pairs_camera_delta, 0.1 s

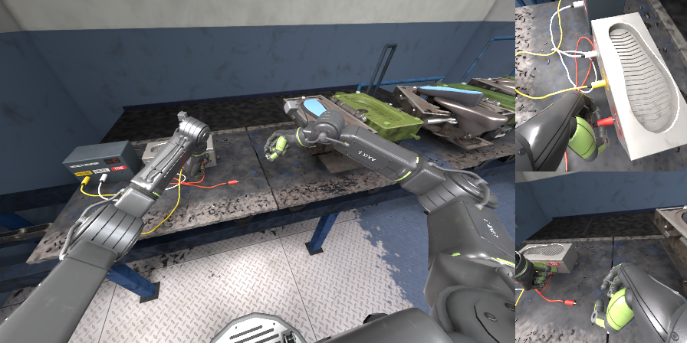R 26 -54 579, -65 64 41, -9 -60 79, 9, tips 17 30 106, 18 65 108, 6 43 74, -10 40 66, -21 40 59. L -208 -23 679, 30 19 93, 80 -59 -13, 1, tips 17 -34 106, 19 -57 108, 6 -45 63, -10 -42 56, -22 -41 51. Base. Camera 473, -1 -74 -68

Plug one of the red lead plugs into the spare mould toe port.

R: position x=+0 y=+0 z=+0 grip=+1 thumb thumb_x=+0 thumb_y=-1 thumb_z=+0 index index_x=+0 index_y=+0 index_z=+0 middle middle_x=+0 middle_y=+0 middle_z=+0 ring ring_x=+0 ring_y=+0 ring_z=+0 little little_x=+0 little_y=+0 little_z=+0 | L: position x=+0 y=-1 z=+1 rotation rx=+0.1 ry=+0.1 rz=+0.0 grip=-1 thumb thumb_x=+2 thumb_y=-17 thumb_z=-10 index index_x=+3 index_y=+17 index_z=-11 middle middle_x=+0 middle_y=+0 middle_z=+1 ring ring_x=+0 ring_y=+0 ring_z=+1 little little_x=+0 little_y=+0 little_z=+1 | base forward=+0 left=+0 turn_left=+0.0
